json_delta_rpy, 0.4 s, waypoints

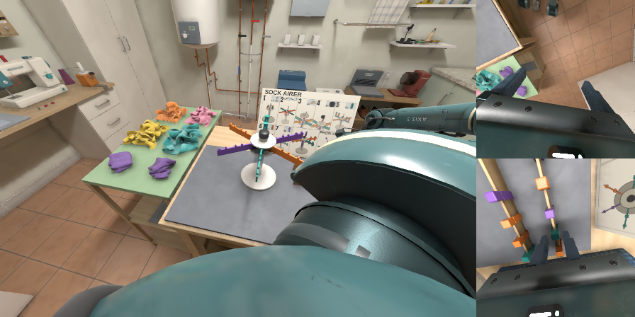R 119 -672 84, -1 0 -100, 59 -80 0, 29. L 387 228 506, 0 0 -100, 0 100 0, 110. Base. Head -42 44. Camera 90 -55 543, 54 -48 -69, -67 -74 0

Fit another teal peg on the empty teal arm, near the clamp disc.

{"right": {"position": {"x": -1.3, "y": -0.2, "z": -20.7}, "rotation": {"roll": 0.0, "pitch": -0.1, "yaw": -0.2}}, "base": {"forward": 0.1, "left": 0.1, "turn_left": 0.0}, "head": {"pan": 0.1, "tilt": -0.1}}
